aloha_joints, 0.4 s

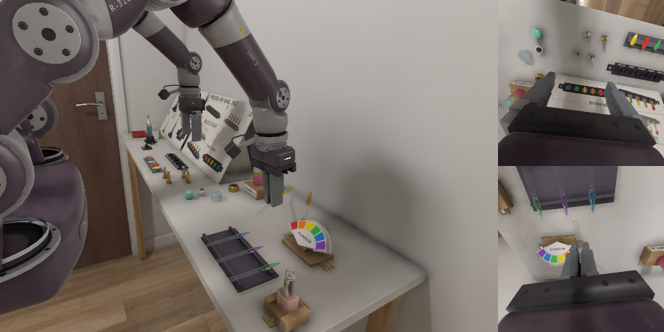R joints -10 33 9 92 -4 39 9, 516 -122 957, 11 -3 -99, -7 100 -4, 9. L joints 16 23 15 88 0 54 -16, 473 307 1016, 0 0 -100, 0 100 0, 94. Torso joints 700. Base. Camera 178 -574 1231, 48 81 -33, 86 -50 4
[0.279, 0.402, 0.269, 1.529, 0.001, 0.942, -0.279, 1.00, -0.169, 0.584, 0.163, 1.613, -0.076, 0.682, 0.149, 0.09, 0.700, 0.000, 0.000, 0.000]

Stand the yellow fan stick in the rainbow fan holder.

[0.279, 0.401, 0.269, 1.530, 0.001, 0.942, -0.279, 1.00, -0.073, 0.650, 0.167, 1.505, -0.162, 0.448, 0.078, 0.08, 0.700, 0.000, 0.000, 0.000]
